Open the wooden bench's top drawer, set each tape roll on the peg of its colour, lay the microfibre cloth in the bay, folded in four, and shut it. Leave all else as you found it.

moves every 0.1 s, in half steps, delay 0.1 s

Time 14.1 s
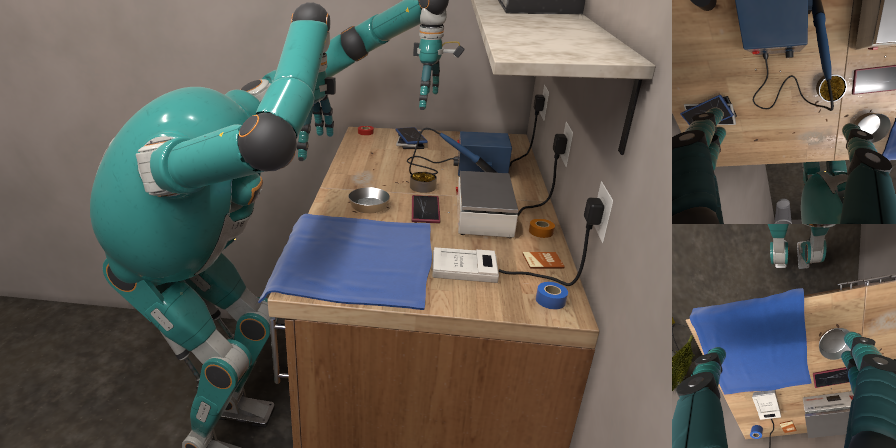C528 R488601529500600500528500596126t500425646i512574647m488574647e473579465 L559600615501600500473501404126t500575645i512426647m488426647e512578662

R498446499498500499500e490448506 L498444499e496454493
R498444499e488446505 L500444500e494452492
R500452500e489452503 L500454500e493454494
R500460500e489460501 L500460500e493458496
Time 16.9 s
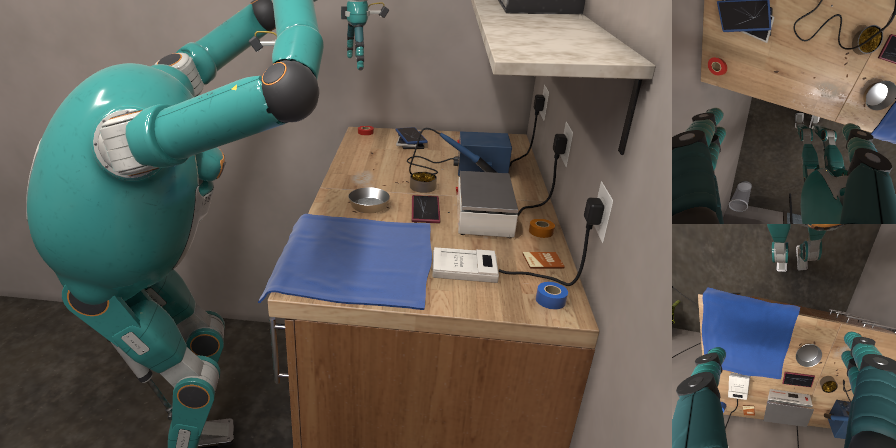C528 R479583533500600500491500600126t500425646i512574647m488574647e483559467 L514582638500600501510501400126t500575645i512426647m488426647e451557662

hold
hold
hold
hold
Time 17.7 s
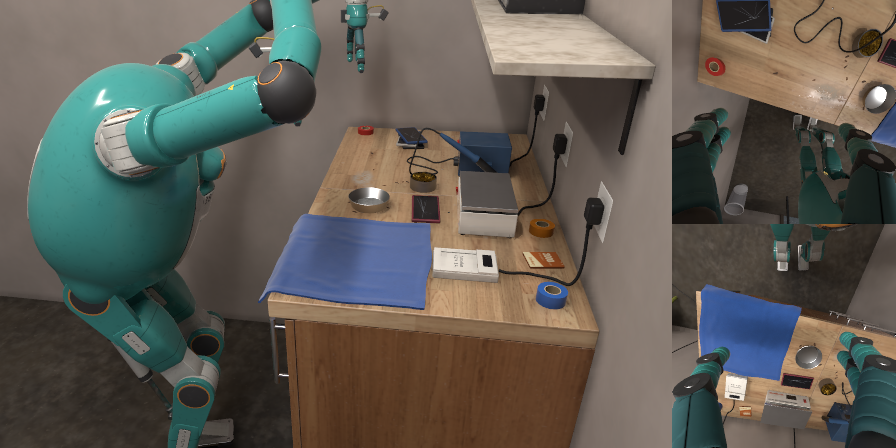C528 R478586531500600501486499599116t500433646i512566647m488566647e482559464 L514585639503600498513498401117t500568646i512434647m488434647e450558664

R498548446504468499500t500507499i500490499m500490499e460504419 L483560516482478483500t500493500i500511500m500511500e435528557
R505540443505464497500t500506500i500489500m500489500e454504424 L479562515480476482500t500494500i500511500m500511500
R509530442502462499500t500506500i500488500m500488500e458510433 L475566516480476482500t500494500i500511500m500511500
R511520445501462498500t500506500i500487500m500487500e466518443 L473564517480476482500t500494500i500511500m500511500
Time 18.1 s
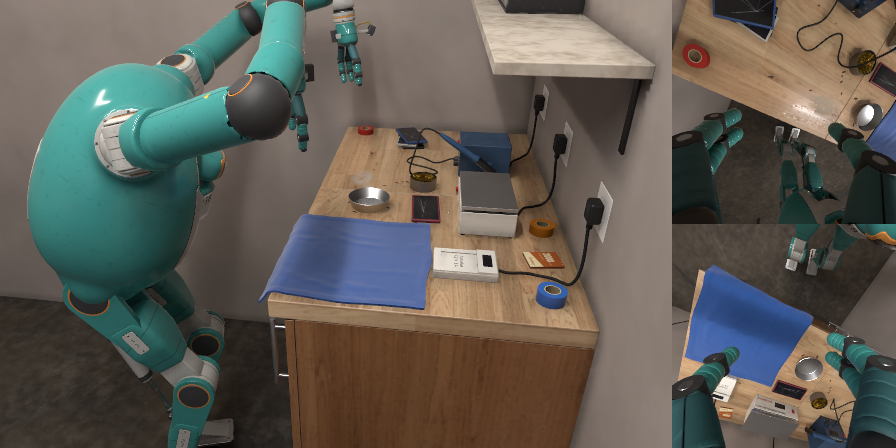C528 R479597518501600504458496591091t500443646i512551647m488551647e471560444 L510600642519597486529481406091t500557646i512449647m488449647e432564678

R512516449501464498500t500507500i500488500m500488500 L470568519480474482500t500493500i500511500m500511500
R512514449498464499500t500508500i500488500m500488500 L468570518477474484500t500492500i500511500m500511500
R511512451498464499500t500509500i500489500m500489500 L466572518479476484500t500491500i500512500m500512500
R512510456498462499500t500509500i500495500m500495500 L464572517479476484500t500491500i500512500m500512500
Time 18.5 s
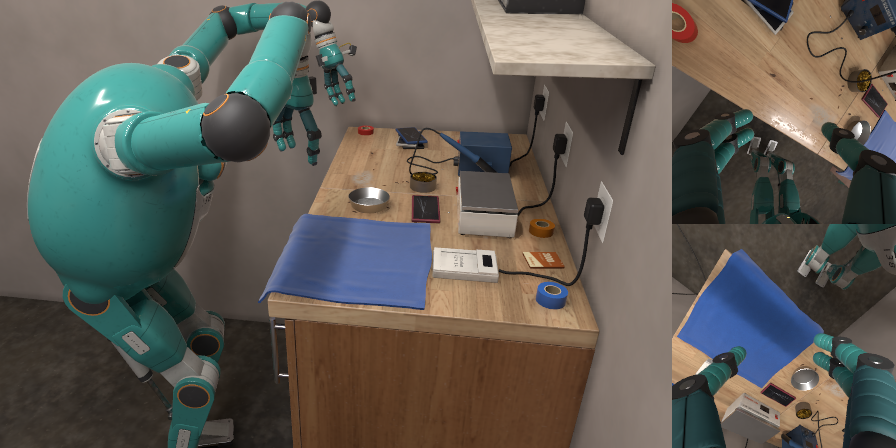C528 R481600508500600505438497578071t500450646i512539647m488539647e467564437 L504613645532592477541465416073t500550646i512460647m488460647e418566683

R512512456498462499500t500509500i500496500m500496500 L460576518480474482500t500491500i500512500m500512500
R510514455496464499500t500509500 L457578520480474482500t500492500i500512500m500512500
R510514455496464499500t500502500i500497500m500497500 L457578520479474484500t500489500i500506500m500506500
R509514457496462501500t500509499i500491499m500491499 L458580518479474484500t500488500i500505500m500505500
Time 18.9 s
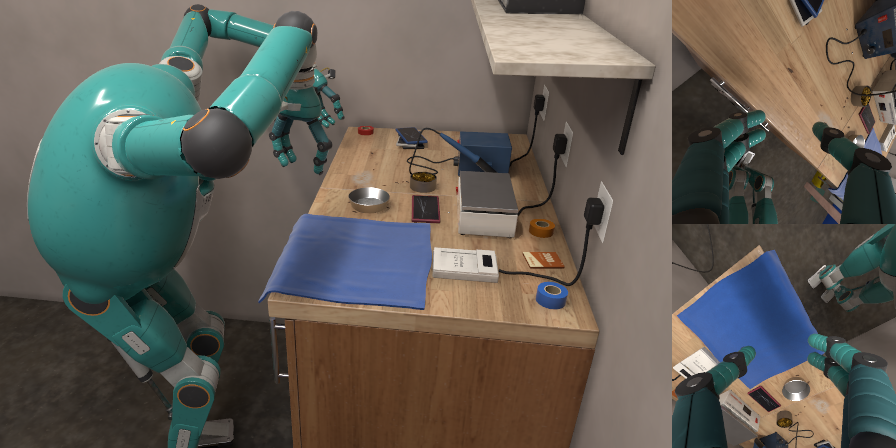C528 R483602499500600503419498558056t500461646i512534647m488534647e461567430 L496630649548583472550448431049t500540646i512473647m488473647e399566685

R510516455498462501500t500502500i500499500m500499500 L458582518481474485500t500488500
R510518455498464499500t500510499i500495499m500495499 L460580518481474485500t500497499i500504499m500504499
R508514461498470499500t500501500i500504500m500504500 L467568516483476485500t500491497i500509498m500509498
R507512467496474499500 L475556514487480488500t500496499i500502499m500502499
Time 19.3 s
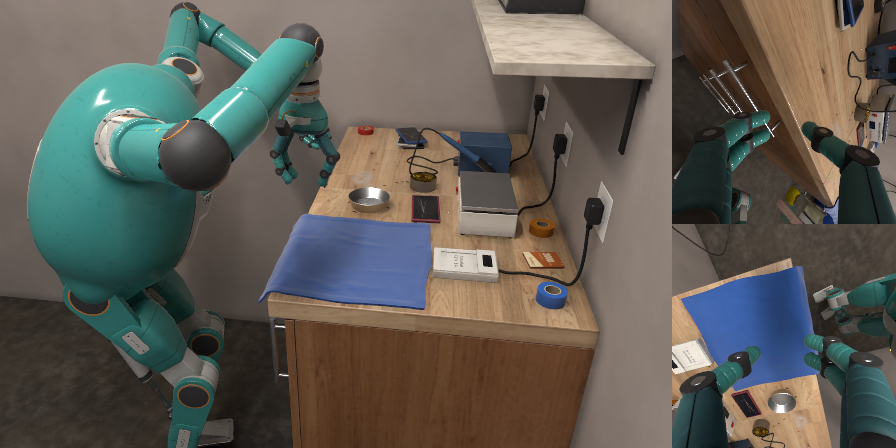C528 R486606489499600502406498534045t500467645i512529646m488529646e455569425 L487647653563573471555433450034t500529646i512477647m488477647e390563683

R506512469496476499500 L479552509488484491500t500491498i500505499m500505499e518498501
R508514463498472499500 L479560509487482488500t500502501i500496501m500496501e534506505
R511516453500466500500 L478570511484476483500t500501501
R511514453500466500500 L486570513484472481500
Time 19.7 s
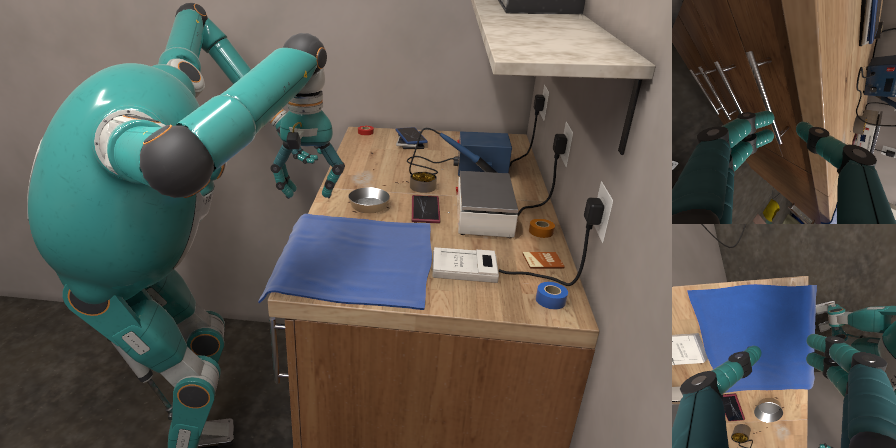C528 R487608481499600500401499514050t500466645i512533646m488533646e449570422 L483659655573563474554423465026t500523644i512480646m488480646e394564684

R509512459498470499500 L493566511484472483500
R506508469499476498500 L503556505484474483500
R503504482501484498500 L514544502486478484500
R500502492500492500500 L515530498489484489500
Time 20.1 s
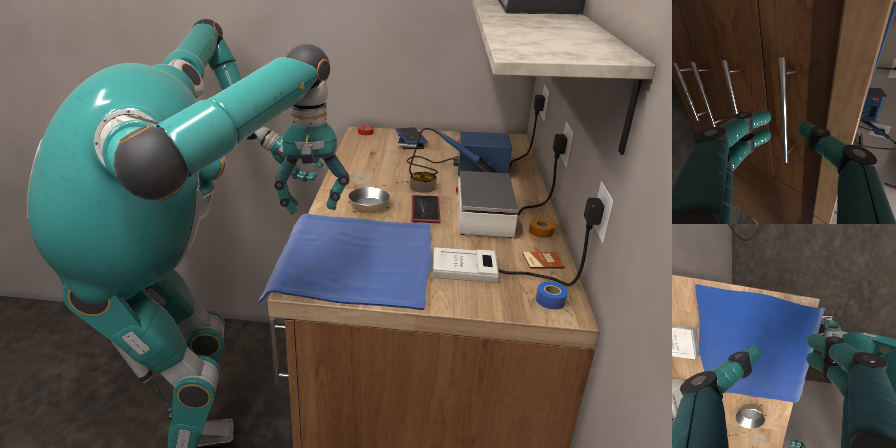C528 R489611473500600500400500494050t500466645i512533646m488533646e442569418 L482672656584550482548414485030t500525645i512477647m488477647e403576687

R501500498 L513516499493488494500
L508506500497494495500
L504502499
R500500500
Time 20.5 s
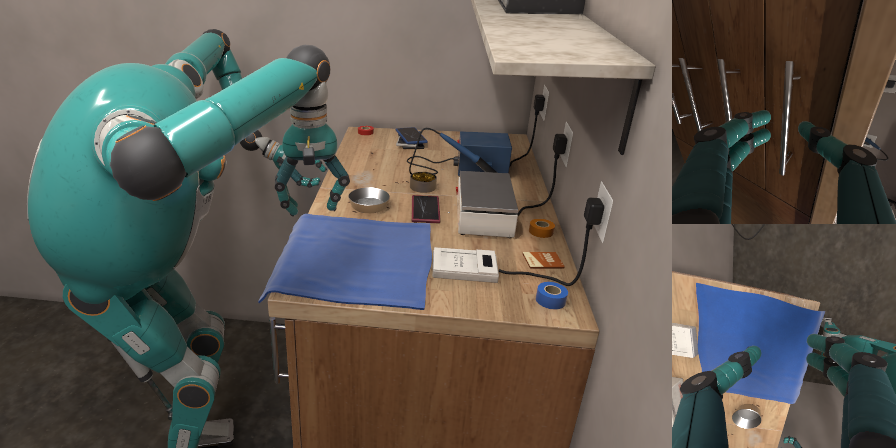C528 R489611473500600500400500492050t500466645i512533646m488533646e441569418 L485676656588545485544411493030t500525645i512477647m488477647e407583688

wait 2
L506502500
L515506498
L528512495
L541518492
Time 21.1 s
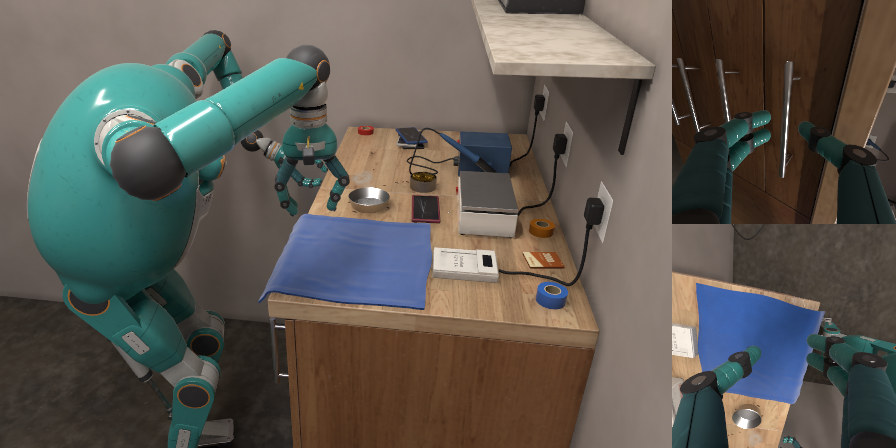C528 R489611473500600500400500492050t500466645i512533646m488533646e441569418 L486676656588545486544411493030t500525645i512477647m488477647e408584688

L545520494
L543520493
L533516494
L524512496
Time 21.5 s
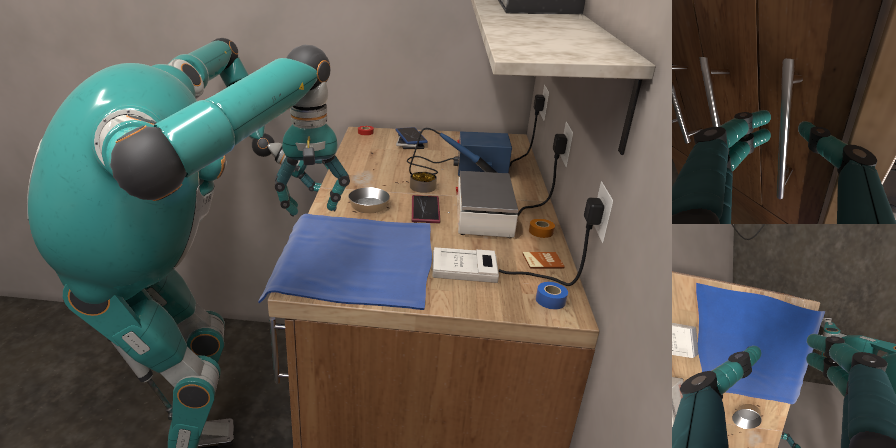C528 R489611473500600500400500492050t500466645i512533646m488533646e441569418 L495680655588545485544411493030t500525645i512477647m488477647e414590688

L513506499
hold
L500500500
Lt500498500i500502500m500502500
Lt500495500i500505500m500505500
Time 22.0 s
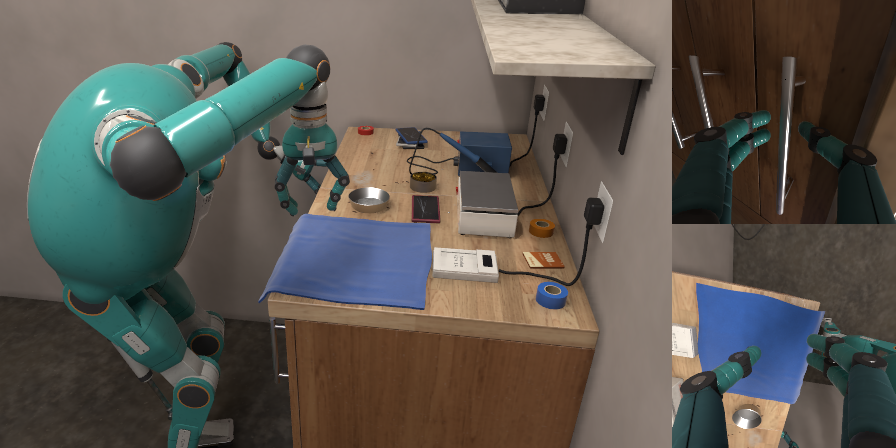C528 R489611473500600500400500492050t500466645i512533646m488533646e441569418 L499682654588545485544411493030t500524645i512478647m488478647e416592688

hold
Lt500495500i500505500m500505500
Lt500495500i500505500m500505500
Li500505500m500505500
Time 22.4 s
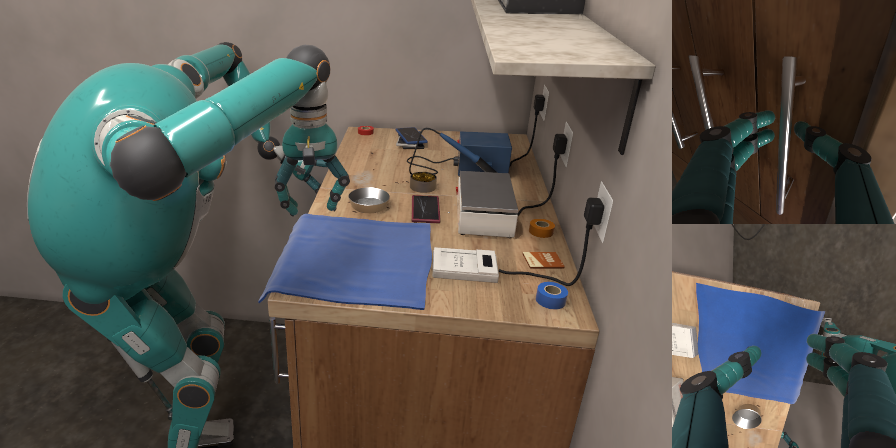C528 R489611473500600500400500492050t500466645i512533646m488533646e441569418 L499682654588545485544411493019t500519645i512483647m488483647e416592688

Lt500496500i500505500m500505500
Lt500496500i500505500m500505500
Lt500496500i500505500m500505500
Lt500496500i500505500m500505500
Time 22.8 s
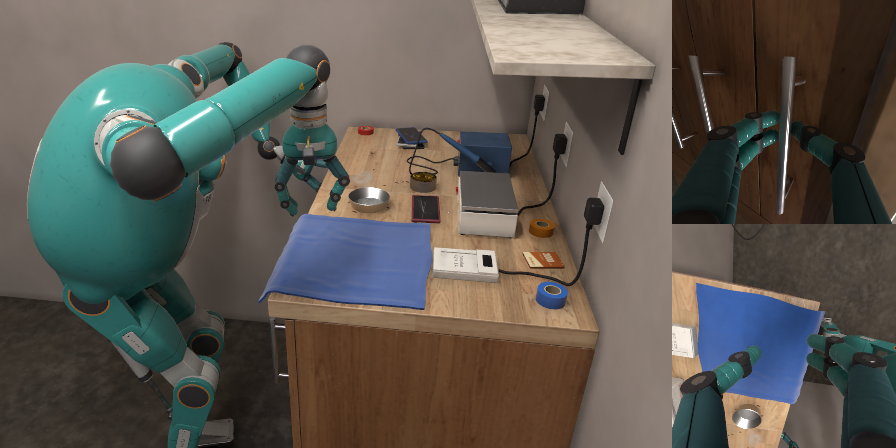C528 R489611473500600500400500492050t500466645i512533646m488533646e441569418 L499682654588545485544411493009t500514645i512488647m488488647e416592688

Lt500496500i500505500m500505500
Lt500495500i500505500m500505500
Lt500497499i500503499m500503499
L491500502t500489495i500508496m500508496
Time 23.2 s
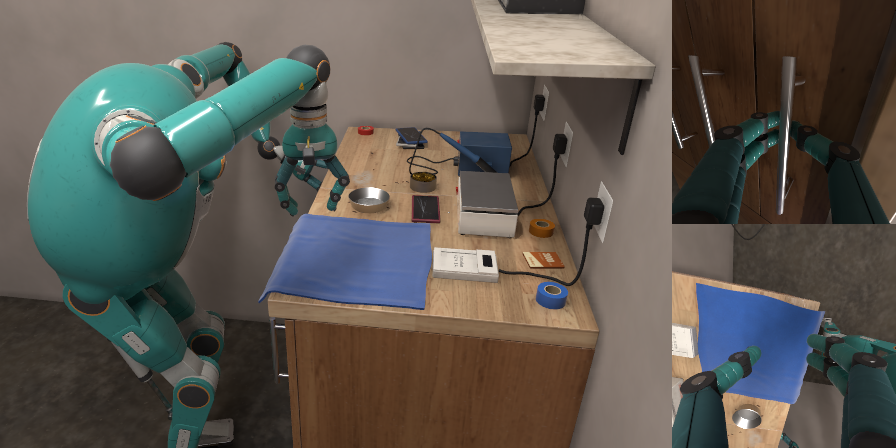C528 R489611473500600500400500492050t500466645i512533646m488533646e441569418 L499682654588545485544411493001t500511646i512493647m488493647e416592688

L482500504t500482489i500513492m500513492
L463500507t500479487i500515491m500515491
L442500509499500502500t500478488i500516492m500516492
L420500514501500504500i500516492m500516492
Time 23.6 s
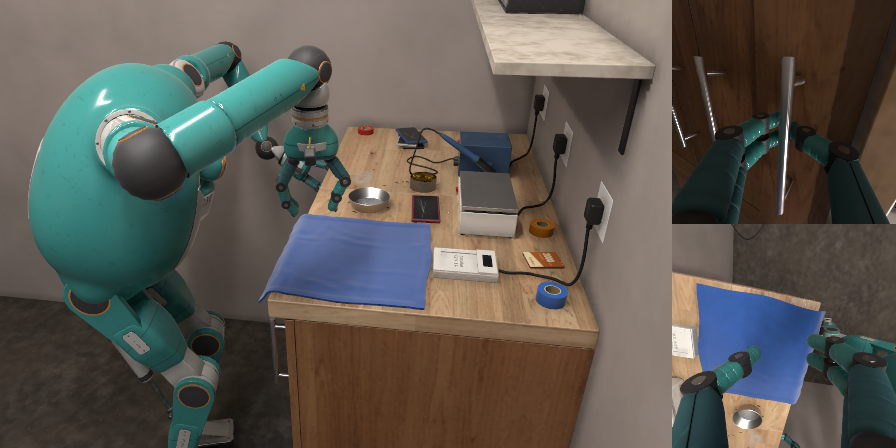C528 R490611473500600500400500492050t500466645i512533646m488533646e441569418 L496682655588545485544411492000t500509644i512495645m488495645e415592688

L411498515501500504500t500481490
L407498516500500506500
L405498516500500508500t500485491
L400498517502500509500
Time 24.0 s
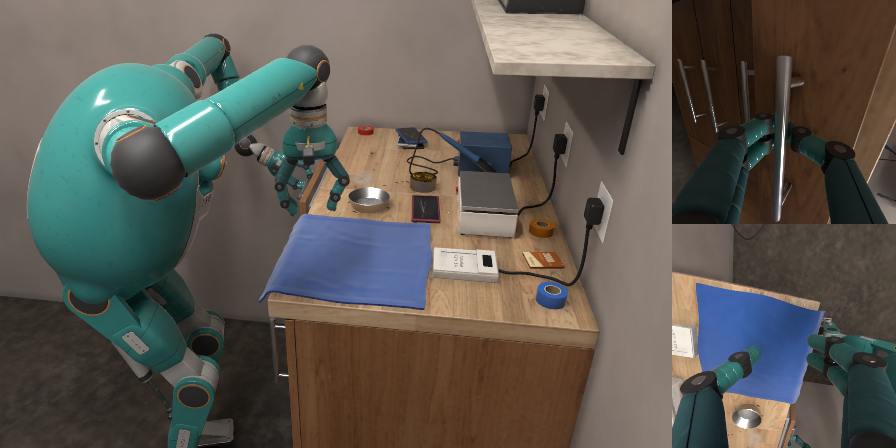C528 R489611473500600500400500492050t500466645i512533646m488533646e441569418 L477682658586549486548413492000t500503642i512498644m488498644e407586689

L398498516502500509500
L398496516501500511500
L398496516501500511500
L398496516502500509500
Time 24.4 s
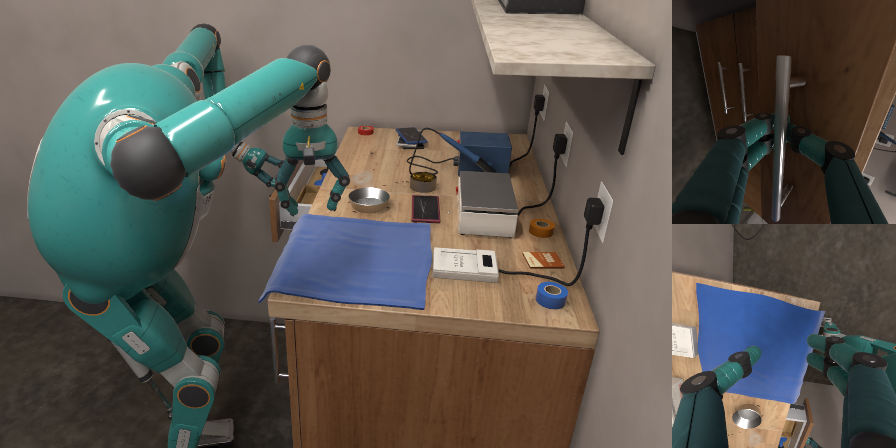C528 R489611473500600500400500492050t500466645i512533646m488533646e441569418 L453682662582556487555417491000t500503642i512498644m488498644e399577688

L398496516502500509500
L398496516502500509500
L400494517502500509500
L411494515502500509500i500514493m500514493
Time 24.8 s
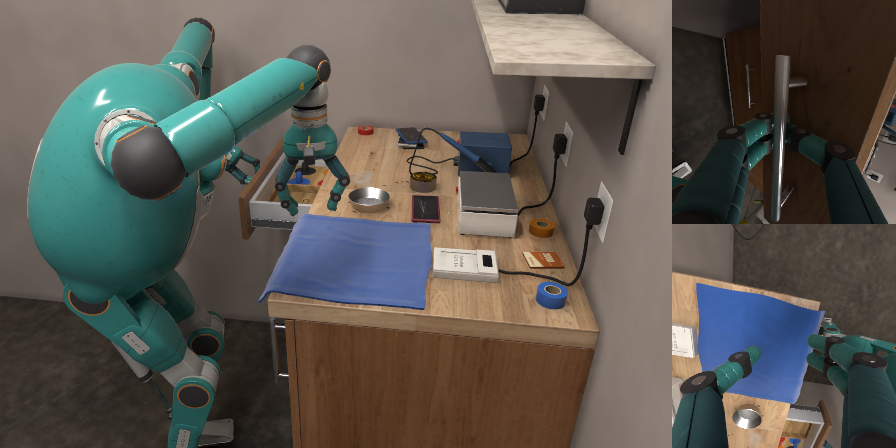C528 R489611473500600500400500492050t500466645i512533646m488533646e441569418 L435682665579560487559420490000t500502642i512498645m488498645e397574687

L424494513500500506500
L446494508501500504500
L465496505501500504500t500489494i500511495m500511495
L483496502t500499500i500503499m500503499
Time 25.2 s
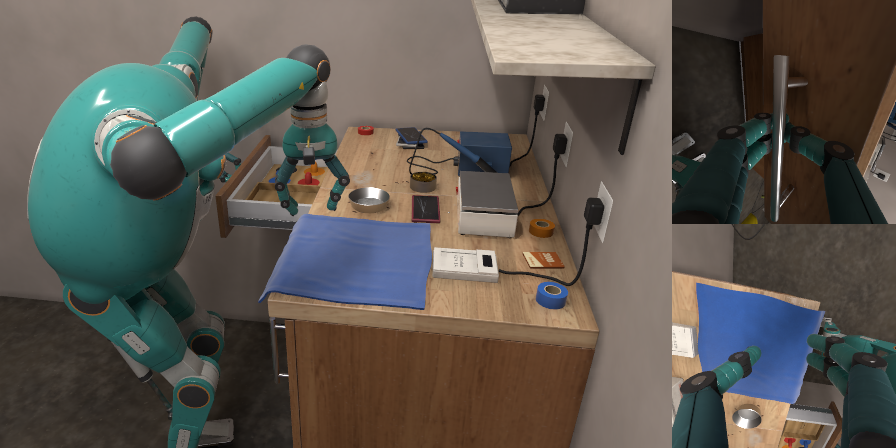C528 R489611473500600500400500492050t500466645i512533646m488533646e441569418 L421682667576564488563423490000t500502642i512497645m488497645e395574687

Lt500508503i500494501m500494501
Lt500517503i500486501m500486501
Lt500517502i500486500m500487500
Lt500513501i500485500m500485500
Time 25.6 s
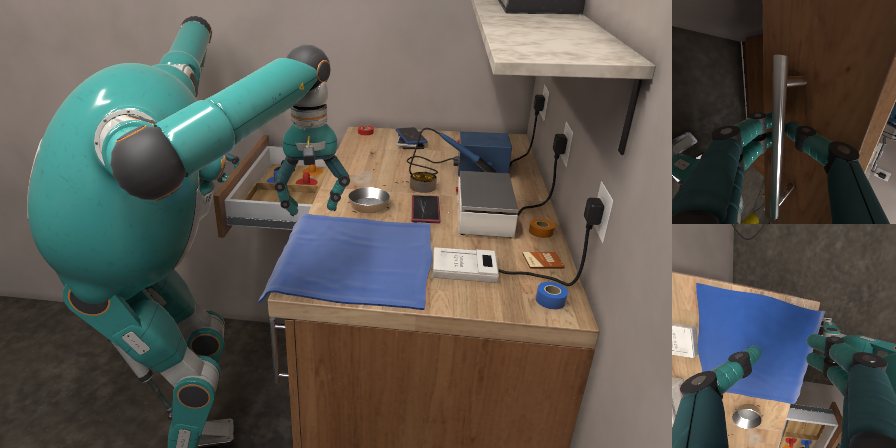C528 R489611473500600500400500492050t500466645i512533646m488533646e441569418 L419682667576564488563423490006t500512645i512489646m488489646e395573687

Li500492500m500492500
hold
hold
Lt500501500
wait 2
L491494502
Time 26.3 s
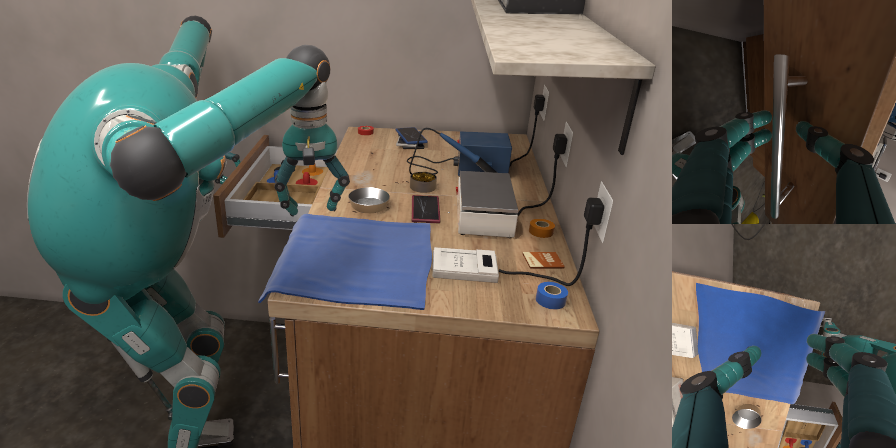C528 R489611473500600500400500492050t500466645i512533646m488533646e441569418 L419682667576564488564423490026t500522645i512479646m488479646e395573687

L476486504
L459470508500502500500
L447452513500504500500
L447430521499508502500
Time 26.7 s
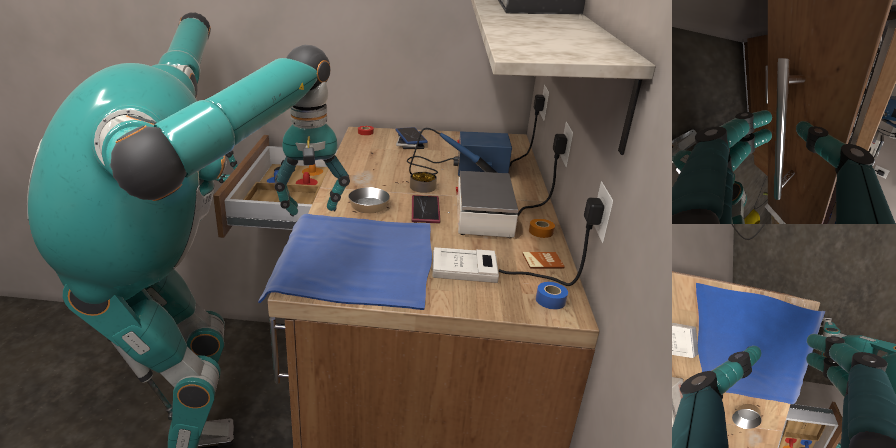C528 R489611473500600500400500492050t500466645i512533646m488533646e441569418 L413677668575564487564424489026t500522645i512479646m488479646e394571686

L462416527499510502500t500505500i500495500m500495500
L498414537501508502500t500513500i500487500m500487500
L539422541503504505500t500520500i500480500m500480500
L571436538504498507500
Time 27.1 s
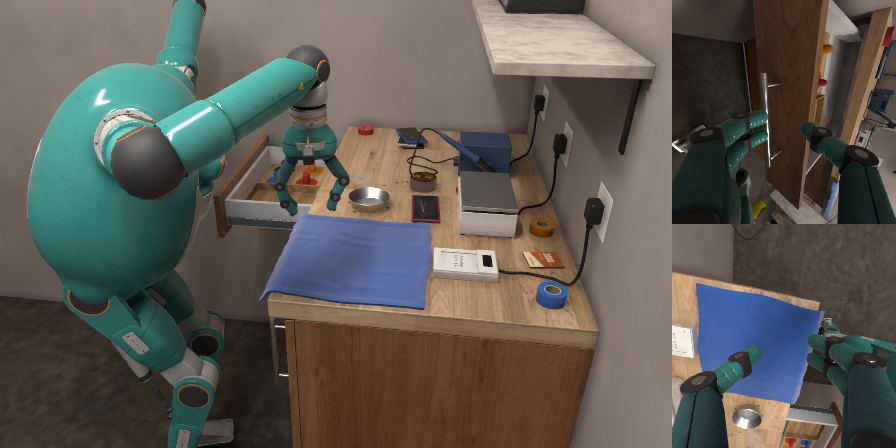C528 R489611473500600500400500492050t500466645i512533646m488533646e441569418 L410658676573567484565426485048t500533646i512468646m488468646e395550677

L588450534508492508500
L598462528510486509500
L598468522508484510500e501448451
L583476516506486510500e498462460
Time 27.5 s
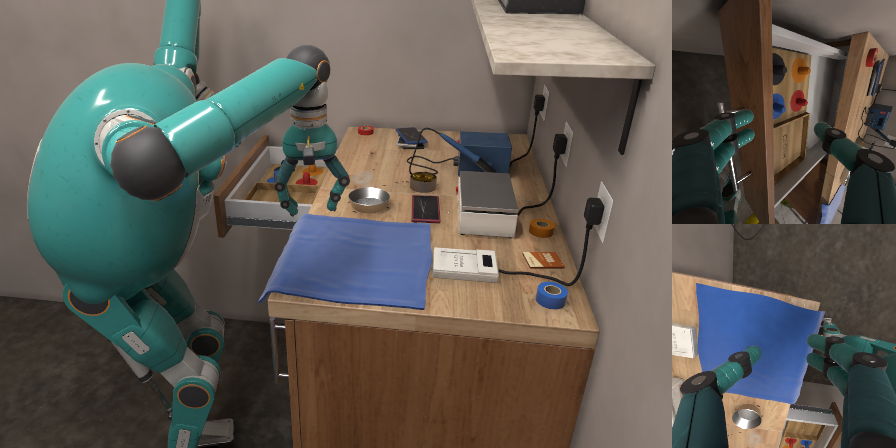C528 R489611473500600500400500492050t500466645i512533646m488533646e441569418 L428650682569572493571431486067t500543645i512459646m488459646e397538667

L567484512506490508500e495476474
L558490509507492506500e469490485
L558492507507492506500e426502497
L557490505504490507500e418514505
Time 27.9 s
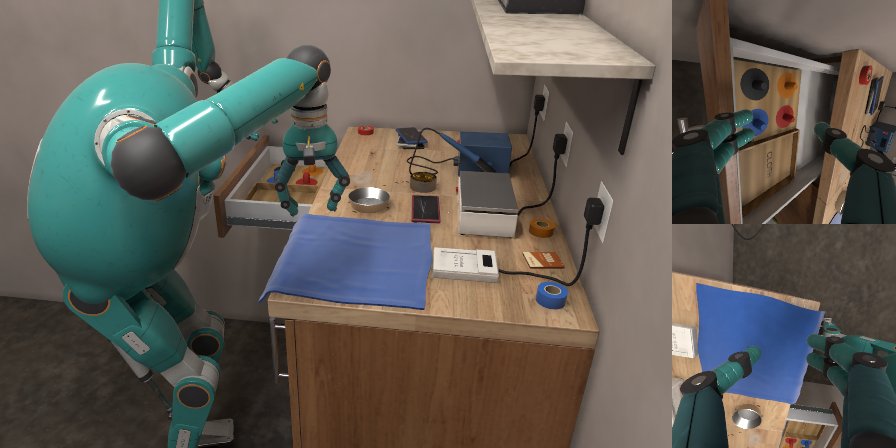C528 R489611473500600500400500492050t500466645i512533646m488533646e441569418 L442646685565576501576436488067t500543645i512458646m488458646e394532661

L552488506506490510500e453512506
L552490506506492510500e483512510
L561492504506490510500e484524521
L579490505507488512500e479548540
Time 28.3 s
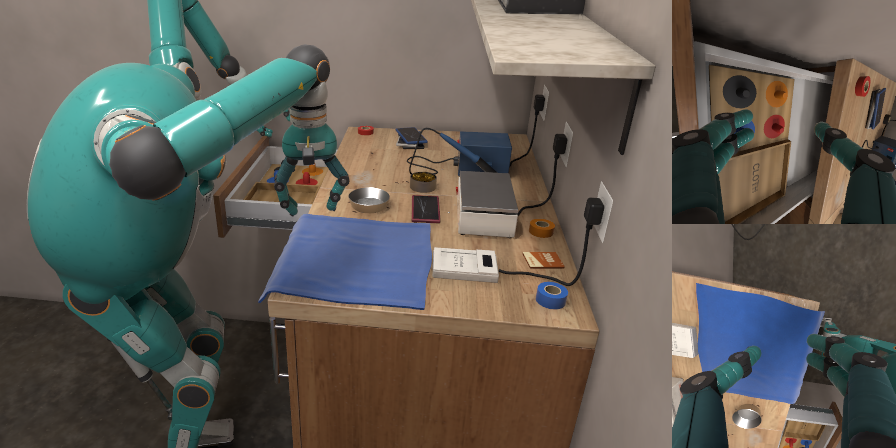C528 R489611473500600500400500492050t500466645i512533646m488533646e441569418 L454644686559580508580441491067t500543645i512458646m488458646e383534662

L593488502508486517500e502558552
L603486503509484519500e540560558
L607488502511484522500
L610490499512486524500
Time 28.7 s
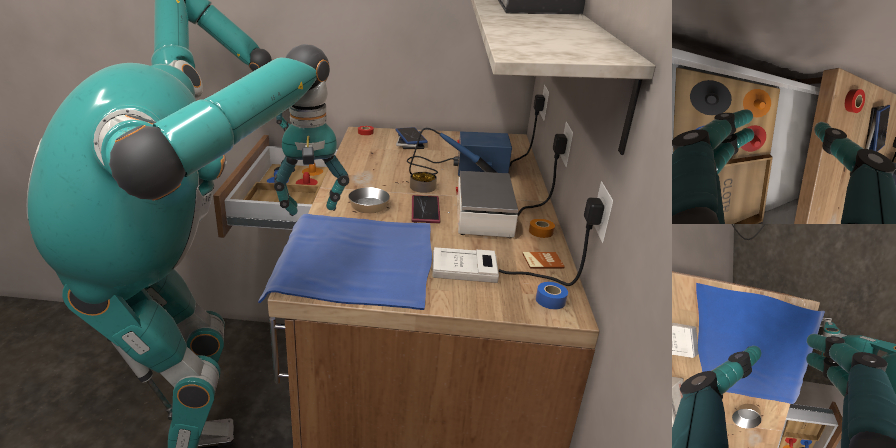C528 R489611473500600500400500492050t500466645i512533646m488533646e441569418 L474642687547586519588452497067t500543645i512458646m488458646e385545673

L609490496512486526500
L606490498510486525500
L604490497511488528500e634644526
L605492495513488530500e658626491
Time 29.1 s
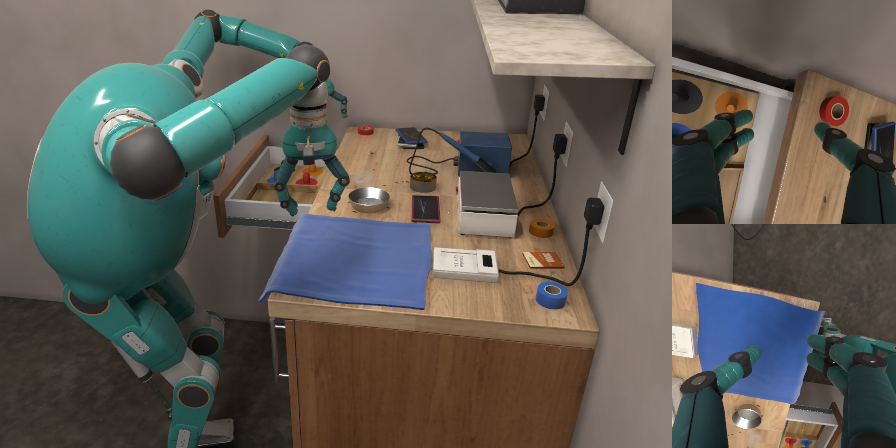C528 R489611473500600500400500492050t500466645i512533646m488533646e441569418 L497639687528592529595469504067t500543645i512458646m488458646e406569686

L602492492514490533500e664586459
L586494496512492532500e644548441
L568496500513494528500
L545496504511496520500
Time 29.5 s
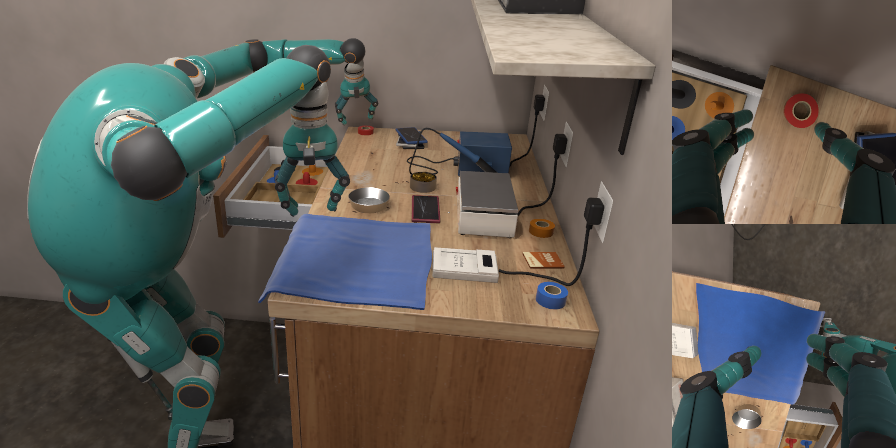C528 R489611473500600500400500492050t500466645i512533646m488533646e441569418 L517637686504593536599492509067t500543645i512458646m488458646e438589679

L524500504507500512500
L509498506505500505500
L503500505
hold
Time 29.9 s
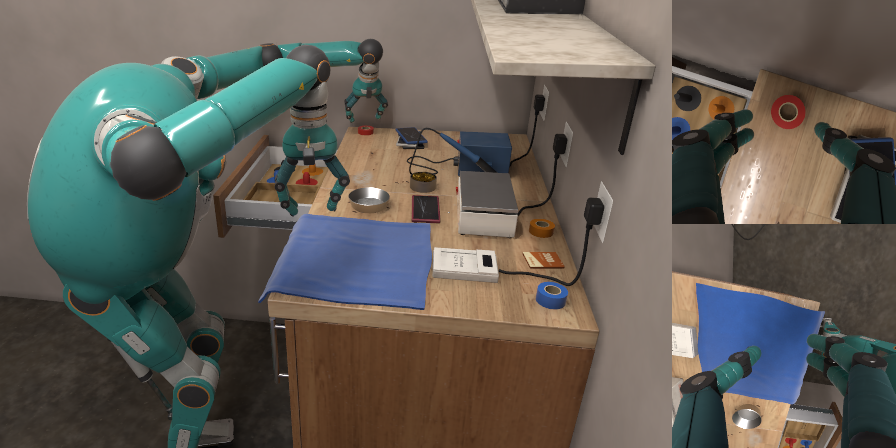C528 R489611473500600500400500492050t500466645i512533646m488533646e441569418 L522637686496592540599500510067t500543645i512458646m488458646e450591672

hold
L503510505t500499500i500501500m500501500
L507522512
L509538519
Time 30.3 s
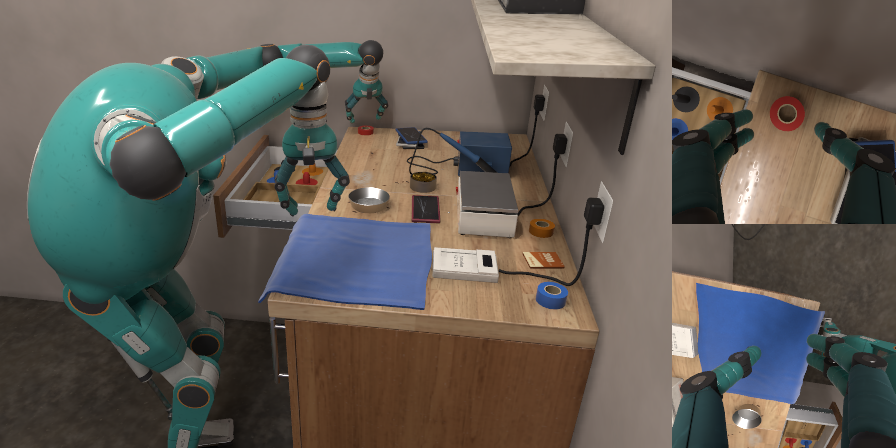C528 R489611473500600500400500492050t500466645i512533646m488533646e441569418 L522638687496591540599500510067t500543645i512458646m488459646e450591671

L506548522
L503542519
L500530515500500500500
L498514508
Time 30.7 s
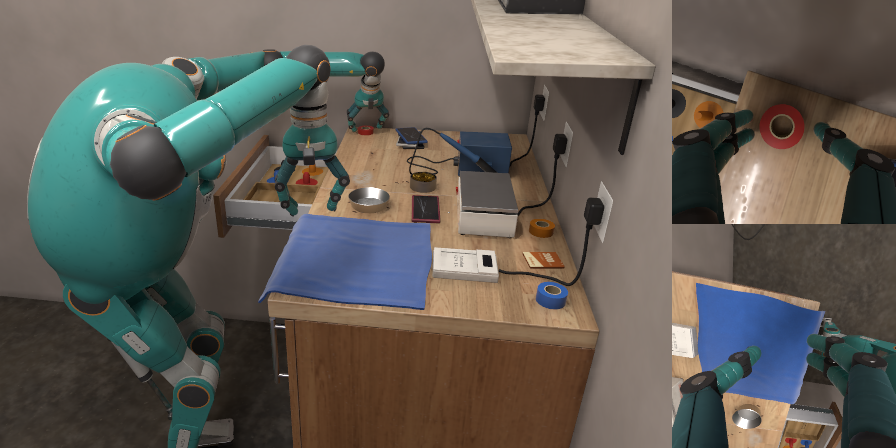C528 R489611473500600500400500492050t500466645i512533646m488533646e441569418 L523647692496591540599500510066t500542645i512459646m488459646e451595671

hold
L500504500t500496500i500504500m500504500
Lt500495500i500505500m500505500
Lt500495500i500505500m500505501
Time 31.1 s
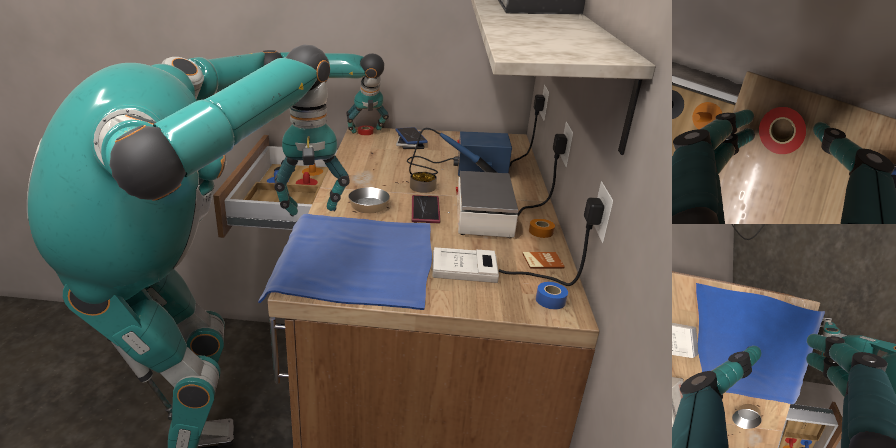C528 R489611473500600500400500492050t500466645i512533646m488533646e441569418 L523648692495591540599500511063t500540645i512460646m488460646e451595671

Lt500495500i500505500m500505501
Lt500495500i500505500
Lt500495500i500505500m500505500
Lt500495500i500505500m500501500
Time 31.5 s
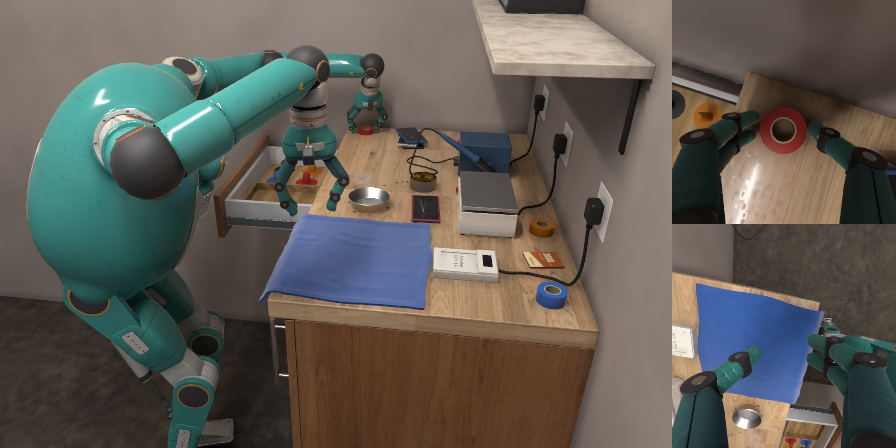C528 R489611473500600500400500492050t500466645i512533646m488533646e441569418 L523648692495591540599501511054t500535645i512466646m488461646e451595671

Lt500495500i500505500
Lt500495500i500505500
Lt500498500i500501500m500502500
Lt500494498i500505499m500507500
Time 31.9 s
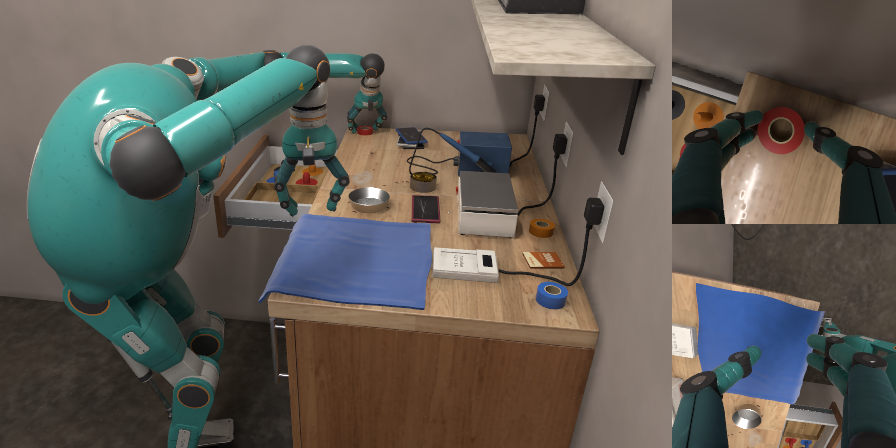C528 R489611473500600500400500492050t500466645i512533646m488533646e441569418 L523648692495591540599501511049t500531646i512469647m488460646e451595671

Lt500489497i500509498m500511499
Lt500488497i500511498m500512499
Lt500488497i500513497m500510499
Lt500489497i500513497m500509499
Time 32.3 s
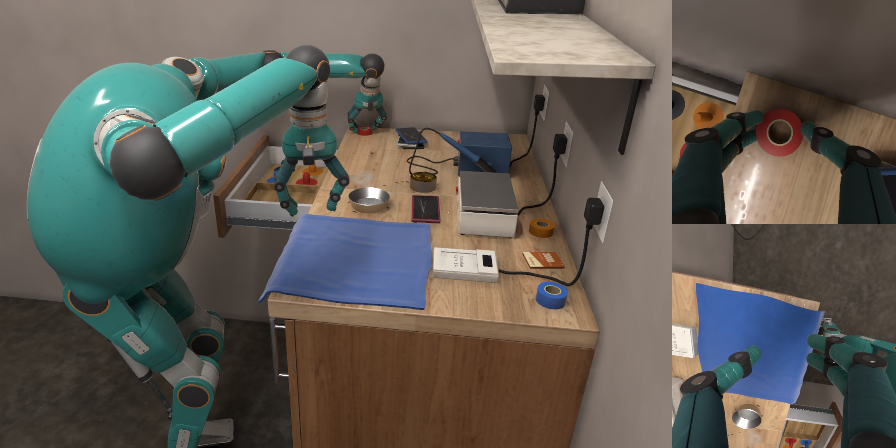C528 R489611473500600500400500492050t500466645i512533646m488533646e441569418 L523648692495591540599501510042t500527645i512470646m488465646e451595671

Li500513497
Lt500489497
L502500501
L500490500
L494478498
L470468488501500498500
L440470478501498496500t500488497i500507499m500511499
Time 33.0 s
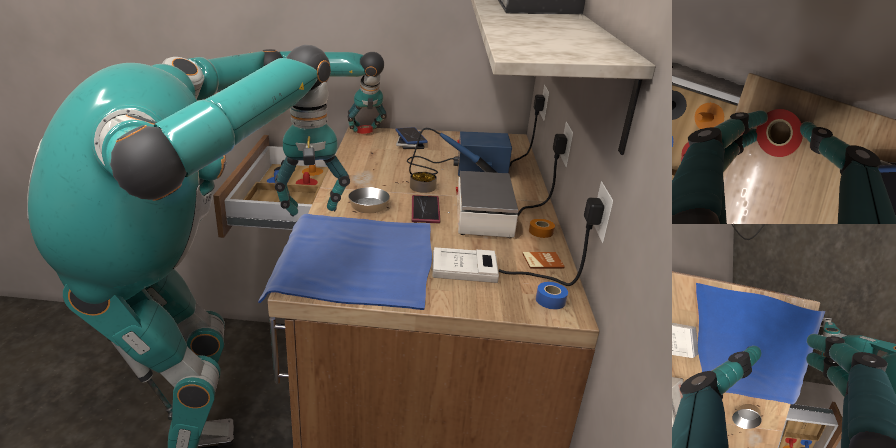C528 R489611473500600500400500492050t500466645i512533646m488533646e441569418 L523646692496591540599500510039t500526645i512475645m488465646e450594671

L414484473501498496500
L401500469501498498500
L397514466501498498500
L398526464
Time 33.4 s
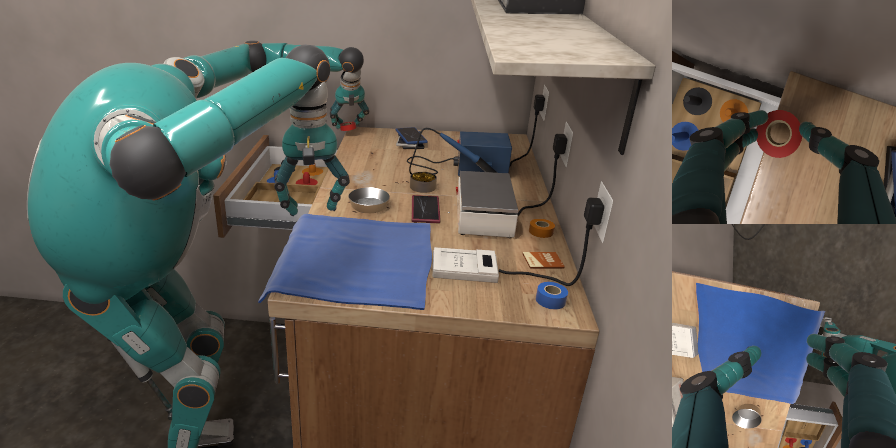C528 R489611473500600500400500492050t500466645i512533646m488533646e441569418 L506642686498591542599497511038t500525645i512475646m488465647e435590681

L405540460498500499500
L415552454
L425562449
L435566447499500504500
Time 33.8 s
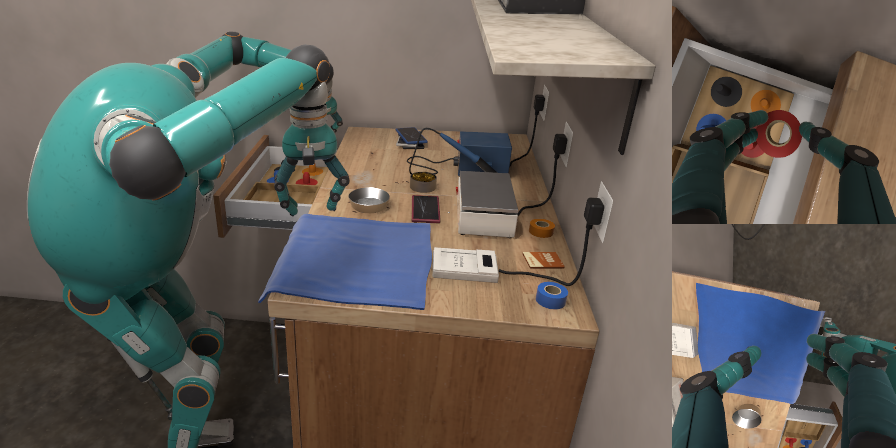C528 R489611473500600500400500492050t500466645i512533646m488533646e441569418 L486650678500591542599495511038t500525645i512475646m488465647e421585686

L449568451498500506500
L460566458496500507500
L474550472
L489534487
